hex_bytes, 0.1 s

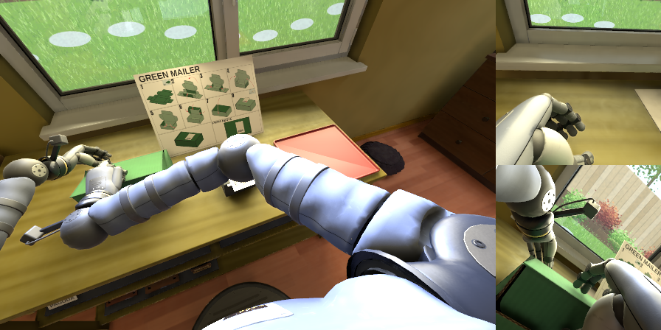R -378 471 301, -19 87 46, -32 -50 80, 57, tips 15 10 124, 23 82 125, 7 82 125, -10 40 66, -21 39 59. L -489 531 441, 50 79 36, 59 0 -81, 29, tips 15 -25 124, 21 -69 125, 4 -69 125, -13 -70 122, -28 -72 109. Base. Head -20 52. Camera 588, 0 78 62, 100 0 0

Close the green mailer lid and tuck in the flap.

8008008008008008007117FE80D800800800800800800800800800800800800800800800800800800800A60800800800800800800800800800800800800800800800800800800800800
